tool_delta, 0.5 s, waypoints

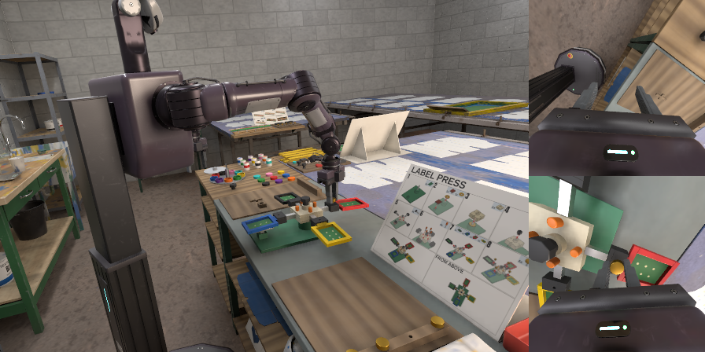R 212 472 1171, 0 100 0, 71 0 70, 25. L -327 363 1397, 0 100 0, 70 0 72, 70. Base. Camera 575, -3 29 96, 100 9 0

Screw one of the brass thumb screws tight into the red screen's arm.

R500500500500500600490 L500500500500500500501 B500500500
